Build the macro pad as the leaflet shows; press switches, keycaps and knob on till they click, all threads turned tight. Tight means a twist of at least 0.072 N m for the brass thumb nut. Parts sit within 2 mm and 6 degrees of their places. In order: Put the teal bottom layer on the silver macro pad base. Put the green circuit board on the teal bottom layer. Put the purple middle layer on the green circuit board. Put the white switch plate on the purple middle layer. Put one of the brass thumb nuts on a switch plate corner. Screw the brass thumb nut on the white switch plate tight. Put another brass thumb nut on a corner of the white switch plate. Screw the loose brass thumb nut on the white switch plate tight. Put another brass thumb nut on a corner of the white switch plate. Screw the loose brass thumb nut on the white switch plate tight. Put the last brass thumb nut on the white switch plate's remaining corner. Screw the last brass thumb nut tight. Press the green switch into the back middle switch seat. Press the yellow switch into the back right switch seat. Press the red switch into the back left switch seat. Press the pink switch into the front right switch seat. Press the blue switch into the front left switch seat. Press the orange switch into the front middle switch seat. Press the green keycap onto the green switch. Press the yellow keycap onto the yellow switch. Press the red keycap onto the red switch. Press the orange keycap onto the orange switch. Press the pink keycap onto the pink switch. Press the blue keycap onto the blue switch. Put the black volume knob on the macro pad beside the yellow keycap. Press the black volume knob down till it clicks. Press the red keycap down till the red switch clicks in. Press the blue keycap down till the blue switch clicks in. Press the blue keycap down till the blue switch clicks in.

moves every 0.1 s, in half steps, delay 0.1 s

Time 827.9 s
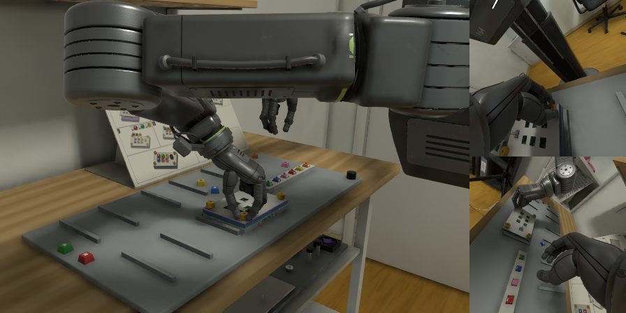C517 R527553481500600500414500448021t512522605i520556605m505556605r492534556l482533550e616498516 L506576419500600500402500520006t516470604i519450605m504454604r492465547l482465543e470508358

L502498498500552500500t493482492r499499500e508454565
L503498496500552500500e510458561
L501498496500552500500e513462560
L503498496500552502500t491482492i498513495m501505497e515466558
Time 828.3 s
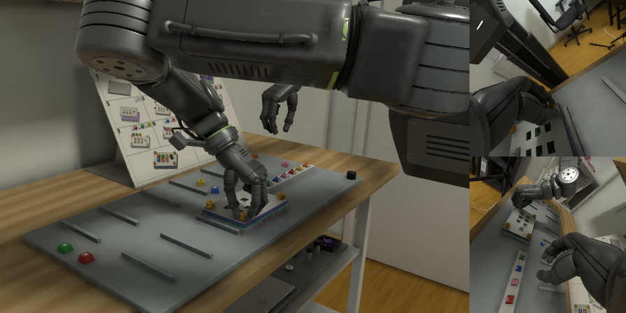C517 R527554481500600500415500448021t512522605i520556605m505556605r492534556l482533550e616497516 L506576419501600500413500549006t517470604i519450605m504455604r491464547l482465542e471500368

L503498496500554502500e519464561
L503498496500554502500t489482492e524456564
L501498496500550500500
L499498494500534500500t496482493m500502499e514476531
